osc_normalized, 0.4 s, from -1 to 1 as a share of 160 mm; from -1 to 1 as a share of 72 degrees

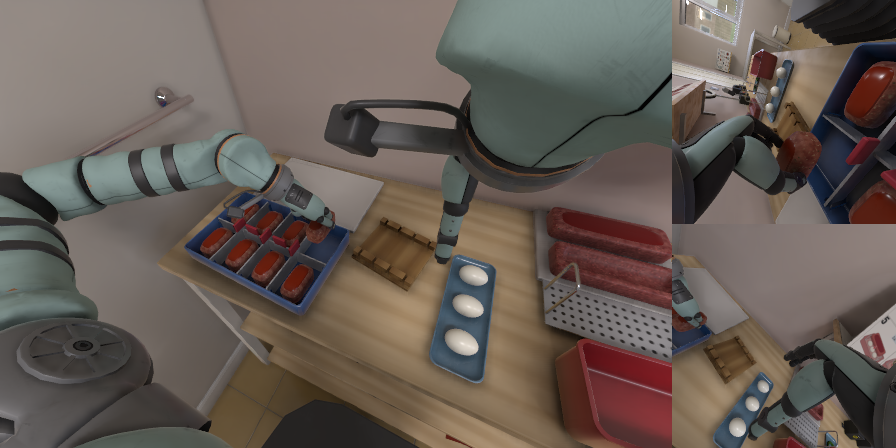R 341 23 302, 0 0 -100, 100 0 0, 81, tips 13 -10 103, 18 89 104, 3 90 105. L 438 243 98, 41 -2 -91, 5 100 0, 21, tips 13 -14 104, 13 -60 105, 5 -37 55. Base. Head 26 41. Camera 136 39 491, 59 33 -74, 43 -90 -6

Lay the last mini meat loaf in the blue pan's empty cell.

[0.006, 0.000, -0.002, 0.000, 0.000, 0.000, -1.00, 0.000, 0.000, 0.000, 0.000, 0.000, 0.000, 0.000, 0.000, 0.000, -0.028, 0.000, -0.111, 0.000, 0.000, 0.000, 0.83, -0.007, -0.007, -0.002, 0.005, 0.011, 0.000, 0.000, -0.006, 0.001, 0.000, 0.000, 0.000, 0.000, 0.000]
